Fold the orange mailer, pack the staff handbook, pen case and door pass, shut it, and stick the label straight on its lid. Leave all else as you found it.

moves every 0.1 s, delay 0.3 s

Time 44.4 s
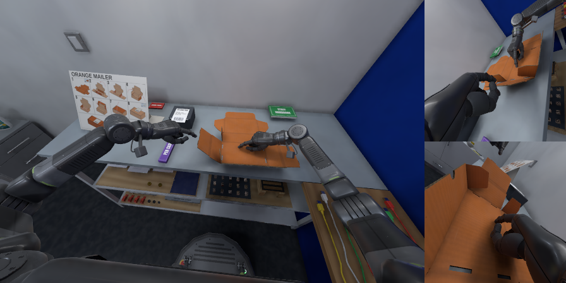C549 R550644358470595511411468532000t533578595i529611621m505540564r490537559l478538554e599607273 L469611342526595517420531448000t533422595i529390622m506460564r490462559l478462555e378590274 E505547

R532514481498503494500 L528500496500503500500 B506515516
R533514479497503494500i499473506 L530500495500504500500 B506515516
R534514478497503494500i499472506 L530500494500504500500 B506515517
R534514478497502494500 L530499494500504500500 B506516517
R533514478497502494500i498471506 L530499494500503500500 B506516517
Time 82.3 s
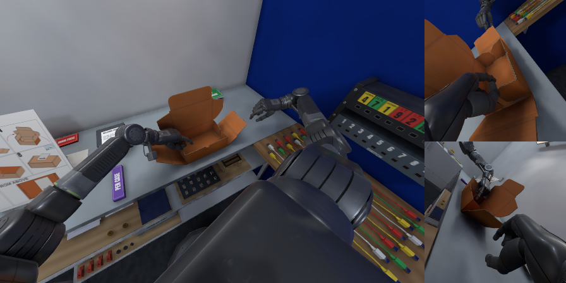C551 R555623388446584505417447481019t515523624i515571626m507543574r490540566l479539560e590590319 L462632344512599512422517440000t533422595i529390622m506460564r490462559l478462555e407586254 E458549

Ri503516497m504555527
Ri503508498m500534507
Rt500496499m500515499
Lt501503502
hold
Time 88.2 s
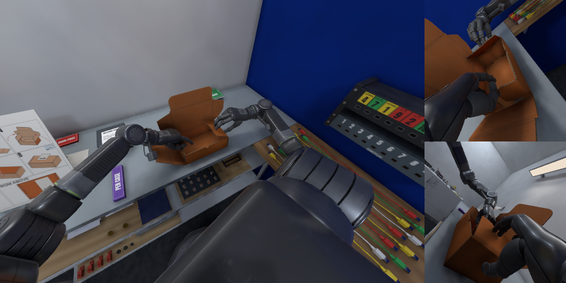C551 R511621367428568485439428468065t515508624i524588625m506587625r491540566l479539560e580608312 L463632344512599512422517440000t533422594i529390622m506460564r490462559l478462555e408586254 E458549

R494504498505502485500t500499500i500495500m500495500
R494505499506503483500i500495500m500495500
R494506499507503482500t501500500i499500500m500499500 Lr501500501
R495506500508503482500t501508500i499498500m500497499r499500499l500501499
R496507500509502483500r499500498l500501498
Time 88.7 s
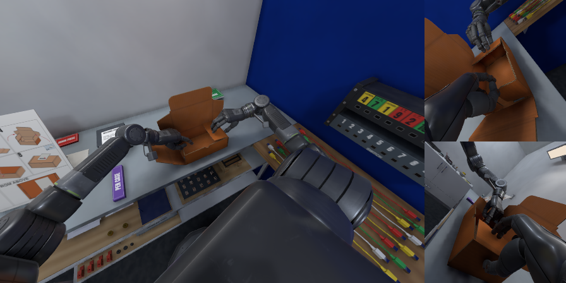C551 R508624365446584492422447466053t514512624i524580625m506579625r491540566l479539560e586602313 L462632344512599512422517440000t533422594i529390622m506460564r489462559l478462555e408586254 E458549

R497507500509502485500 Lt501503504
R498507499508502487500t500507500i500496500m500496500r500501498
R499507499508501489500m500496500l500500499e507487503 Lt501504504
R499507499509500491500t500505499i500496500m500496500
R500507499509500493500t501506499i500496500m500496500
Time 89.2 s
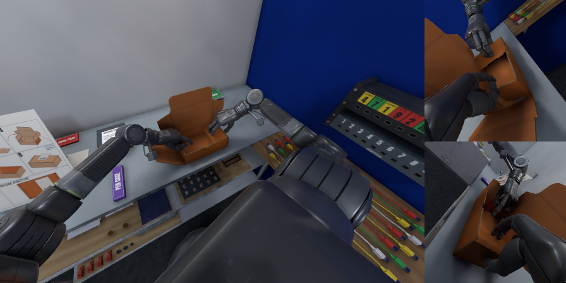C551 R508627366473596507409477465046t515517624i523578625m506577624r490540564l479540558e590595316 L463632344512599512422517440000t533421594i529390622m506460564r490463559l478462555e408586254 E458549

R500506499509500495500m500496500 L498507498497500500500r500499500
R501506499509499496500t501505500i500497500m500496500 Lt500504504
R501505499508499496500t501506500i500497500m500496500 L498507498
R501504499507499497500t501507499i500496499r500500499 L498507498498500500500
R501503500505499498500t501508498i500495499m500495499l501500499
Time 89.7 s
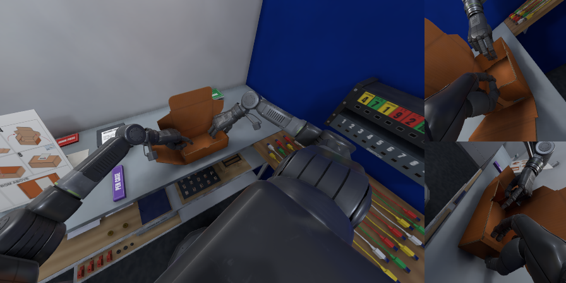C551 R509630366486596523407495463035t515522624i523572625m506571624r490541563l478540557e593591315 L463632344513599511422517440000t533422595i529390622m506460564r490462559l478462555e408586255 E458549

R501503500504499499500t501509498i500494499m500494499 Lt500503503
R501501500502499499500t501509499r500500499 Lr499500500
R501500500t501509499i500495499m500495499r500500499l500500499
R501500500t501510498i500495499m500495499
Rt502511497i499493499m500493498r500500499 Lr500501500
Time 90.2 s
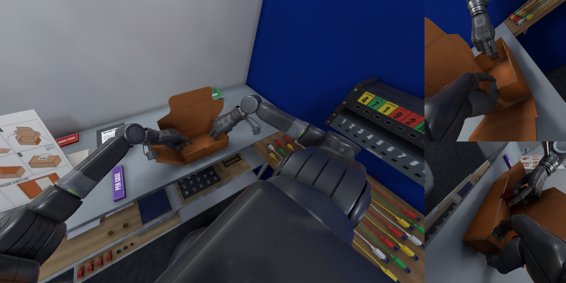C551 R510632366489594533408503461024t515528623i523567625m506566624r490541562l479540556e594591314 L463632344513599510422517440000t533423595i529390622m506460564r490462559l478462555e408586255 E458549

R500500500t502512497i499493499m500493498 Lt500502503
Rt502513497m499493498r500501499l500500499
Rt502514496i500495499m499494498r500501499 Lr500500501
Rt503515496i500495499m499494498r500501499l500501499
Rt503516495i500495499m500493498r500500499 Lr501499501
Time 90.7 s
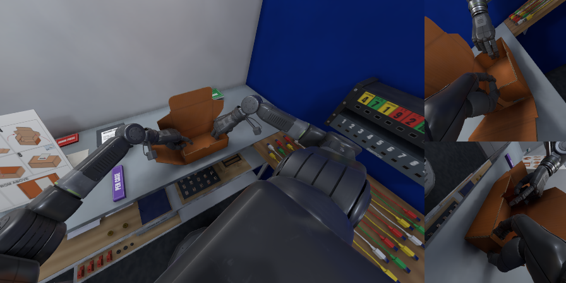C551 R511632366489594533408503461014t515532623i523561624m506561623r490541561l479540555e594591313 L462632344513599510422517440000t533422595i529390622m506460564r490463558l478462555e408586254 E458549

Rt503518494i499495499m500493498 Lt500502502
Rt503518494i499495499m500493498r500500499l501500499
Rt503519493i499495498m500492497
R498499499496499500500t503521492i500494498m500492497r500501498 Lt501502502
R499499499490498501500l500501498
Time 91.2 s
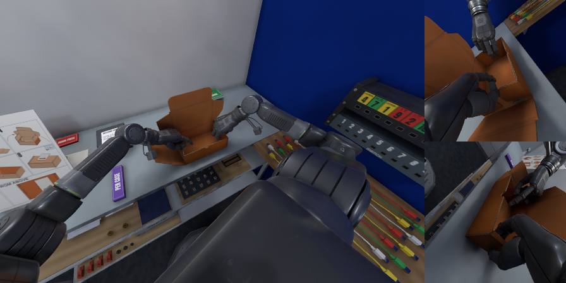C551 R511632366490594533408504461005t515536622i522556623m506557623r490542560l478541554e594591313 L462632344513599510422517440000t532422595i529390622m506460564r490462559l478462555e408586254 E458549

R499500500486498499500t502516494i500496499m499493497r500501498
R498502501484499496500t502513496i499497500m499494498r499501498 Lr499500500
R497505502485499494500t502511497i499499500m499496499l500500499 L498506498497500499500
R497509502488500495500t502510497m500497499 L498505498496500499500e502498503
R498512501492500497500t502510497i500501500m500499500 L499504499496500498500e502495504
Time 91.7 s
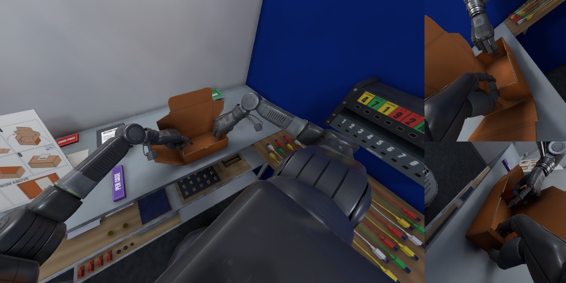C551 R511632366490597520409499458005t515536623i523556624m506556623r490543557l478541552e591589319 L462632344513599510422517440000t532422594i529390622m506460564r491462559l478462555e408586254 E458549

R499515501t501510497i501500500 L500504499496500498500e501494504
R500516501497501499500t502510497r500500501 L500503499496500498500e502495504
R500516501 L500503500496501498500
R500517501 L500503500496501498500e502497503
Rt501510498i500501500
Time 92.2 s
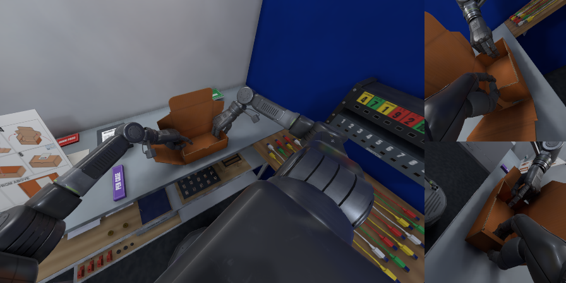C551 R511632366494599508410498457007t514533624i523555624m506555624r490544555l478541551e588588323 L462632344516599507423516439000t533423595i529390622m506460564r490462559l478462555e408583257 E458549

Lt501500500
hold
Lt500499499r501499500
Rt501510497
hold
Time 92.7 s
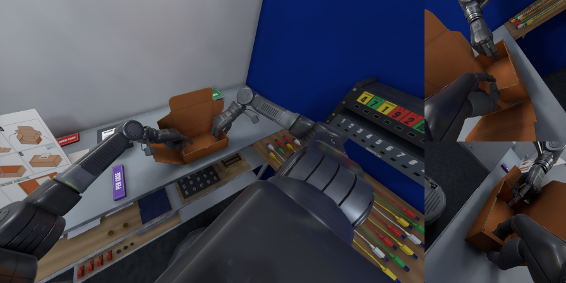C551 R510633367494599509409499458008t514532624i523556624m506555624r490543554l478541551e588589323 L463631344518598504423516439000t533424596i529390622m506460564r490462559l478462555e409582258 E458549

L498504501
Lt500499499
Lr499501500
hold
R501514500 L499503501
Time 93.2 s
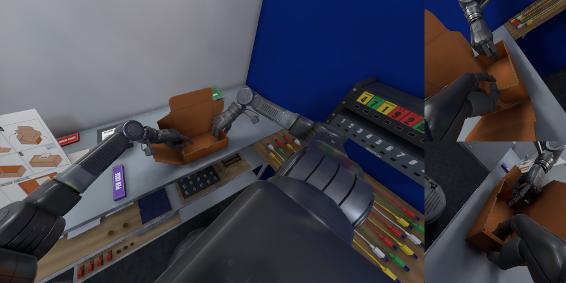C551 R510633367494599509409499458008t514532624i523556624m506555624r490544554l478541551e588589324 L463631344518598504422516439000t533423595i529390622m506460564r491462559l478462555e409582258 E458549

R502511500 L499497500
R502507500 L499490500
R501504500r500500501 L499479501e493484501
R500501499 L498472499e491479501
R499500499 L490471488501499500500
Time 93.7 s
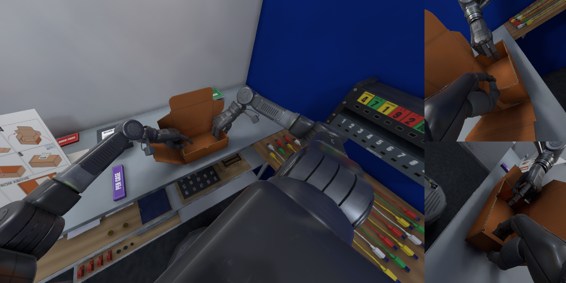C551 R511632366495599508409499458008t514533624i523556624m506555624r490544554l478541551e589588323 L463630343518598503422515439000t533422595i529390622m506460564r490463559l478462555e408581257 E458549

Rt502510498i500499500m500498499 L481474476503498499500
Rt502508498m500497499 L469482467508496497500
Rt502508498 L463489465512495496500
Rt502509498i499498500m500496499 L459495465514494496500e462512443
L458498467514494495500e469513441
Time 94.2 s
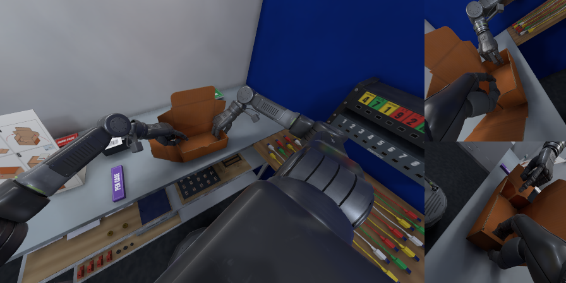C551 R511632365495600507409498458007t514534624i523556624m506556624r490544555l478541551e588588322 L456617335519598508425520437000t533422594i529390622m506460564r490463559l478462555e395575247 E458549

L458503468514494495500
L457507469514494495500
Rm500496498 L459514473514494496500
L462520479513494496500
L475517488509495497500
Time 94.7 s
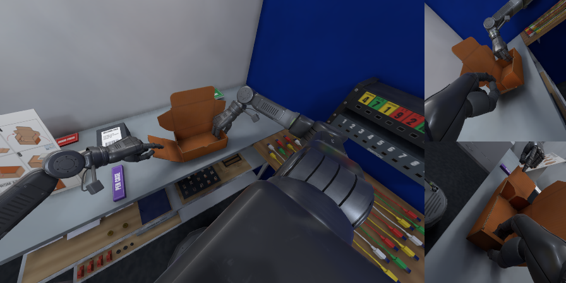C551 R511632366495600506409498458006t514535624i523556625m506555625r490544555l478541551e588588323 L435617320524590535434542437000t533422594i529390622m506460564r490463559l478462555e381584216 E458549

L489508495
hold
hold
hold
hold
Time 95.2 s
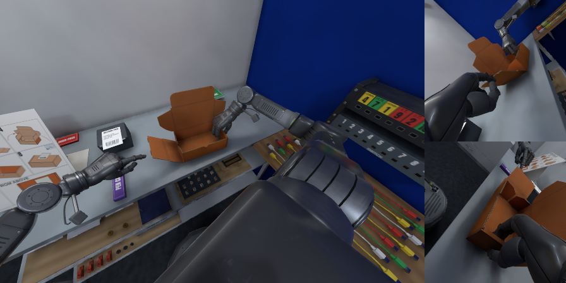C551 R511632366495600506409498458006t514535624i523556625m506555624r490544555l478541551e588588323 L424623315525584549440553440000t533422594i529390622m506460564r490463559l478462555e382593203 E458549

hold
L501499500
L502498500
hold
L500499499
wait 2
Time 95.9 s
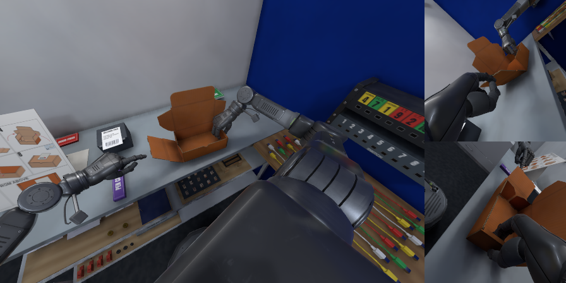C551 R511632366495600506409498458006t514535624i523556625m506555624r490544555l478541551e588588323 L425622315525584548440552439000t533422594i529390622m506460564r490463559l478462555e382593203 E458549

Lt500501502m500500501
Lt499514515i499501501m500501511
Lt494541529i497503502m499492538r500500502l501500501
Lt489568529i496504502m500464556r500499503l501500502
Lt487570517i496504502m500441549r500498506
Lt487553502m501447525l500499504
Lt491530495m501468505
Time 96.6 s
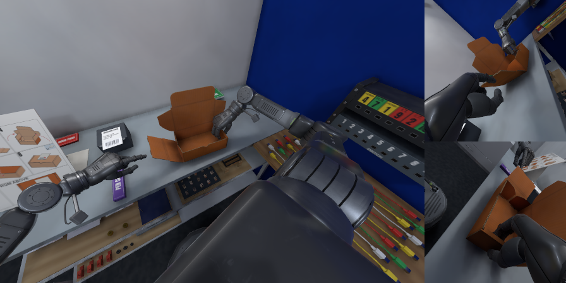C551 R511632366495600506409498458006t514535624i523556625m506555624r490544555l478541551e588588323 L425622315525584548440552439018t529456622i526392623m505455600r490462560l478462555e382593203 E458549

Lt495514496m501483499
Rt501509497i500499499 Lm500490500r500499501l501499501
Lm500494500r500499501
hold
hold
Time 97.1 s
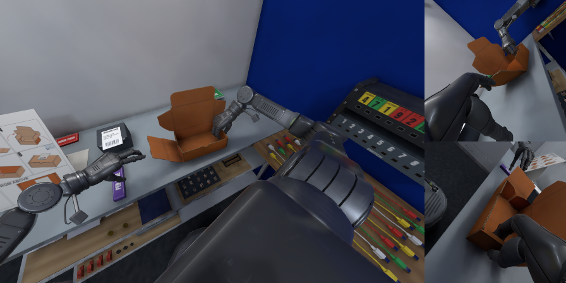C551 R511632366495600506409498458006t514535624i523556624m506555624r490544555l478541551e588588323 L425622315525584548440552439096t515511623i524394624m506396625r490460565l478461559e382593203 E458549

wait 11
R500502499500500498500 L496505508496502503500t500496501i500504501m500501500
R499503499501500496500 L493510516494504506500t500488502i500509501m500507500
R498503499501500496500 L499511516496504503500t500483501i500514501m500512500e503497523
R499503499500500497500 L508511511501502499500t500485501i500512500m500512500
R500503499 L515505509507501494500t500491500i500510500m500512500
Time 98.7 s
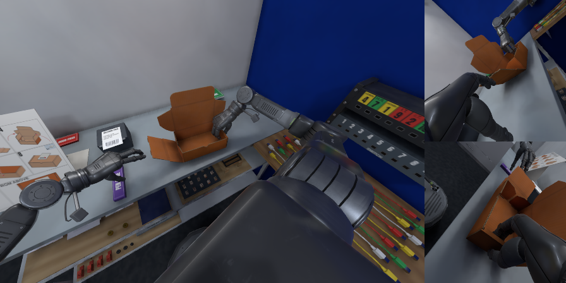C551 R511632366497600508409501458006t514535624i523556624m506555624r490544555l478541551e588588323 L423625318523587544436547439096t515508624i524399625m506396625r490460566l479461560e382592208 E458549

R500503499499501499500 L519498511511502490500i500504500m500505500
L520490513510504491500i500503500m500505500
L520485514507505494500t500496500i500501500m500501500
L522482515504507496500t500492500i500502500m500502500r500500498l500500498
L525484516503508496500t500489500i500503500m500503500r500500497l501500497
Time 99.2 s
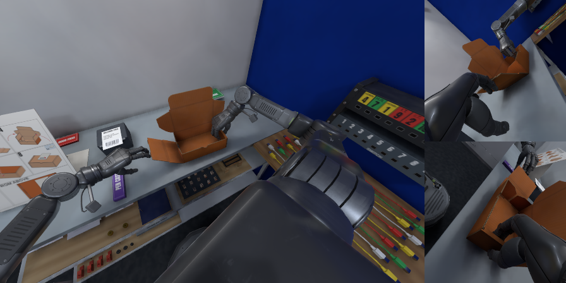C551 R511632366499600509409503458006t514535624i523556624m506555624r490544554l478541551e588587324 L431626325534579551439560448067t515493625i523413626m506410625r490460566l479461560e389600213 E458549

L528489518503508497500t500503500i501500500r500500501l500500501e513502528
L529492518503508497500i500499500r500500502l500500502e515502528
L528496517503509496500l500500502e519504528
L528500517503508496500m501500500e522506527
Rm500495497 L528502516502505497500e521506523
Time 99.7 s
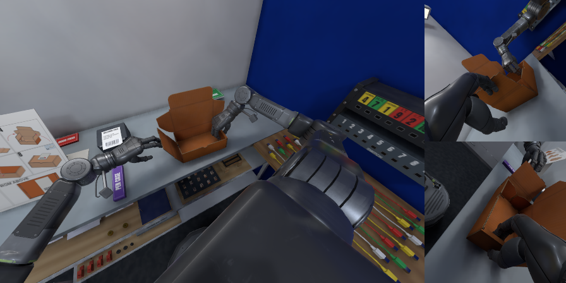C551 R511632366499600509409503458006t514535624i523556624m506555624r490544554l478541551e588587324 L445618333545573551437567460060t515490625i524414626m506414625r490460565l479461559e395602225 E458549

L529503515502502498500m500499500e519505519
L527505513502501498500
L524508511
Ri501500500m499496498 L515506507501500499500i501497500
hold
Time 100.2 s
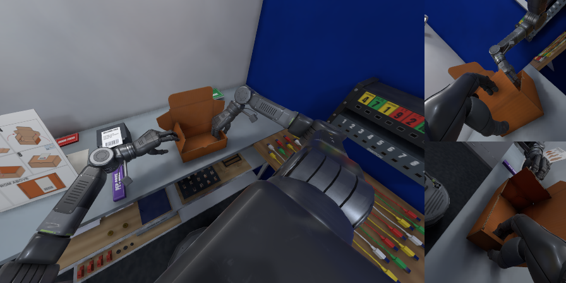C551 R511633366500600509409503458006t514534624i523556624m507555623r490544554l478541551e588587324 L460619341554568549438572469063t515493625i523416625m506414625r490460566l479461560e406605236 E458549

L500500500500499500500
hold
Rt502509497i499498500m500497499
L502501502498500502500t500496500i500505500m500505500
L506504505495499505500
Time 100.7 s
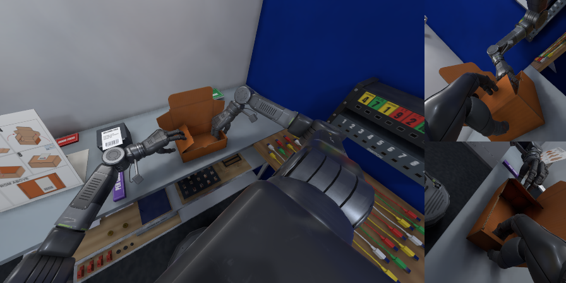C551 R510632366500600509409503458006t514534624i524556624m506554623r490544555l478541551e588587324 L464621343554567550439573469065t515493625i524413625m506414625r490460566l479461560e409607238 E458549

Ri500499500 L508505507492499508500t500496500m500505500
Rt501510498 L506504505491499511500t500496500i500505500m500505500
L504503503491498513500t500496500i500505500m500505500
L503503502490498514500t500496500i500505500m500505500e487465516
L503504502490497516500t500496500i499500500m501500500
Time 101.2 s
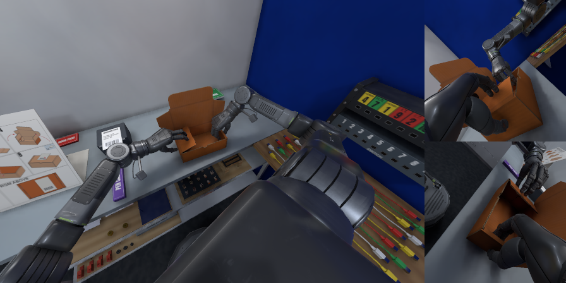C551 R510633366500600509409503458006t514534624i523555625m506555624r490544555l478541551e588587324 L466623345546577543432563462055t515489625i524418625m506419625r490460566l479461560e407601243 E458549

L502504502490497517500t500498500i499501500m500501500
L502506501491497517500t500494499i499502499m500502499r500500498l500500498
L502506501491498516500r500500497
L501506501493498515500i500502500l501500497
R500503499 L500506500495499513500r500500497
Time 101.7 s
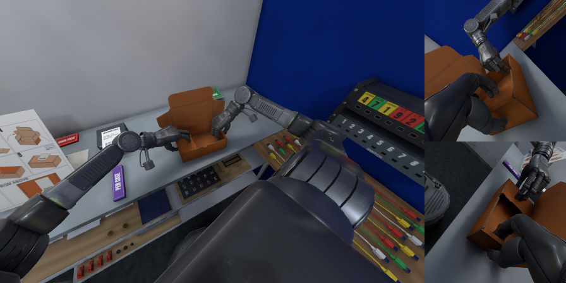C551 R510633366500600508409503458006t514534625i524555625m506555624r490544555l478541551e588587324 L467626346521593531420534450047t515484624i523421625m506422625r490460566l479461559e402582251 E458549

L500507498497500512500t500499500r500500497l501499498
L500507497499500512500l500500498e507491508
L500506497501500512500r500499498l500499498e506498505
L500505498502501511500t500496500i500504500m500505500r500499498l500499498e505503503
L500504498502501508500e504504503
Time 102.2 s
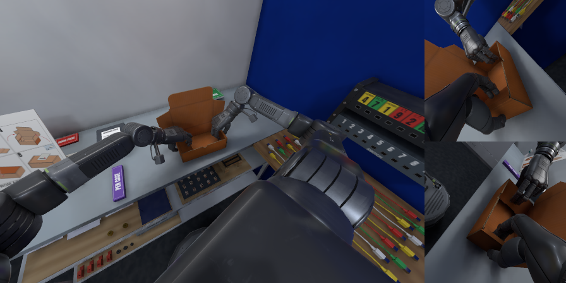C551 R510633365500600508409503458006t514534625i524555625m506555624r490544555l478541551e587588324 L466630345495597524416509447042t515480624i523423625m506424624r490460561l479460555e405572258 E458549

Li500505500m500505500r500499499e503503502
Lt500497500i500504500m500504500
Lt500497500i500504500m500504500
R499499499500500500500 Lt500496500i500504500m500504500
Lt500496499i500504499m500505499
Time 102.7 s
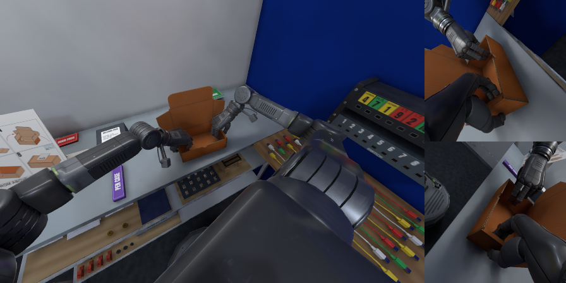C551 R510632365500600508409503458006t514534625i524555625m506555624r490544555l478541551e587587323 L466631345486596526415502448034t515477624i523427625m506428625r490459559l479459554e407573258 E458549

Lt500495499i500505499m500505499
L500499499t501493498i500505499m500505499r500499499l500500499
Lt501492498m500505499r500499498l500500498
Ll500499498
Lt501492499r499499498
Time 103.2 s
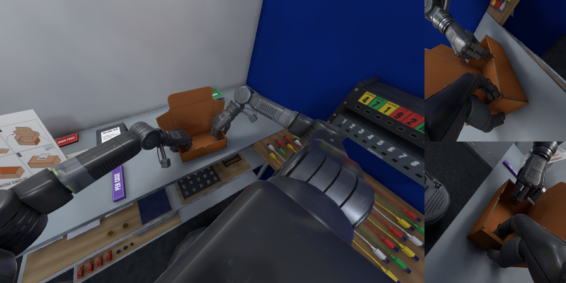C551 R510632365500600509409503458006t514535625i524556625m506555624r490544555l478541551e587587323 L466631345486596526415502447029t515475624i523431625m506431625r490458559l478459553e407573258 E458549

R500500499 L500498499i500503500m500504499l500499499
R501501499499500500500 Le502504500
R502502498 L499498499501500502500t501491498r500500499
L499501498501500504500i500504499m500504499e502506500
Rt500509497 L499502498501501505500m500505499e502505500
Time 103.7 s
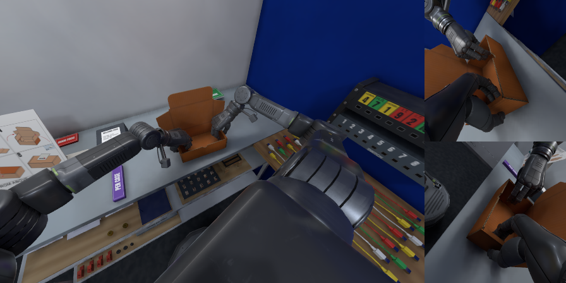C551 R510632365500600508409503458006t514535625i524556625m506555624r490544555l478541551e588587323 L466631345486596526415502448026t515474624i524432625m506433625r490457557l478458551e407574258 E458549

L499502497501501504500
L499500498501501503500
L498500498i499503500
L498499498m499504499
hold
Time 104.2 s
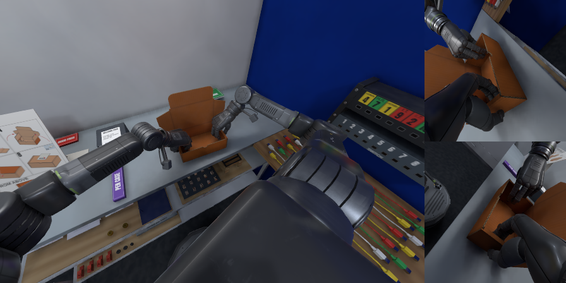C551 R511632365500600508409503458006t514535624i524556625m506555624r490544555l478541551e588587323 L465632344480594528414497449021t516470623i524434625m507434625r490457556l478458551e407575258 E458549

L497500498i500504499m500505498
L497500497
hold
Lt500496500
hold
R501502499
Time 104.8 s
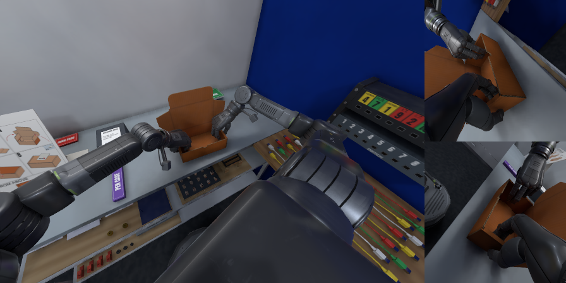C551 R511632365500600508409503458006t514535624i524556625m506555624r490544555l478541551e588587323 L465632343480594528414497449020t516469623i524434625m507434625r490457556l478458551e406575257 E458549

hold
L498500499501500500500t500493498i499506499m499507498
L499499499505502498500t502481493i498512496m499513495r500500501l501501501
L500498498509504495500t503473488i498516495m499517493
L498497497509504493500t503472488
L497496497507504491500t503470487i498517494m499518492
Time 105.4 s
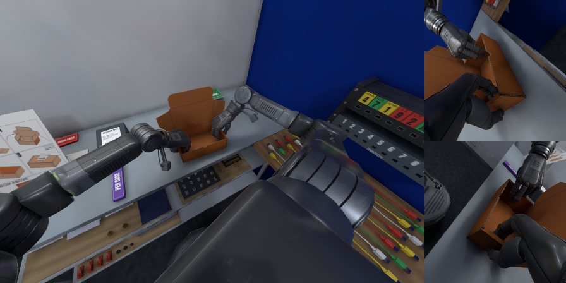C551 R511632365500600508409503458006t514535624i524556625m506555624r490544555l478541551e588587323 L465632344481593531414499450018t516468623i523435625m506435625r490457556l478458551e405575256 E458549

L498496498505504492500t503471487i498518494m499519492r500500499l500499499
L499498498504503493500t503471487i498517494m499519491
Rt500509497 L500498498503502496500m499516492
hold
Lt502476489i498510496m496515492
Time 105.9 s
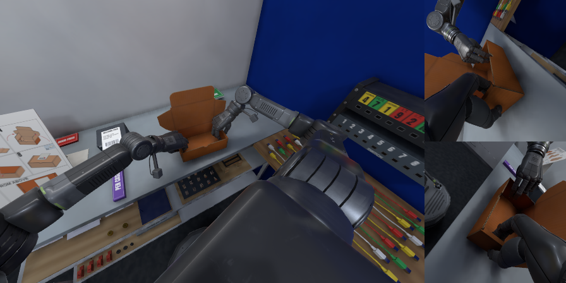C551 R511632365500600508409503458006t514534624i524555625m506555624r490544555l478541551e588587323 L464631343496591542411516456003t516461621i523443623m508442623r490457557l478458551e401581250 E458549

Lt501484494i498507498m496512495r500499499
Lt501480492i498509497m497514493
Lt503477490i498511496m499516492
Lt503473487i498512495m498517490
L500499500497500501500t502480491i498509497m498513493
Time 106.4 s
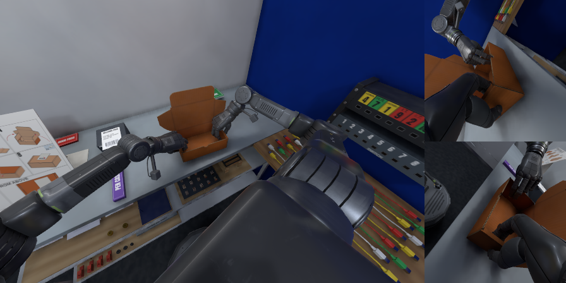C551 R511632365500600508409503458006t514534624i524555625m506555624r490544555l478541551e588587323 L464631343497590543411517457004t516461622i523443624m507441624r490457556l478458551e400581249 E458549

L501500501491499502500t502486494i499505498m501511494
L500501502487497504500t504490496i500503498m505509495
L501502501485497504500t502492497i500502499m501507496
Rm500498499 L500502501484497502500t501494498i500501499m500506497
L499503502485499497500t500495499i500500501m499505498
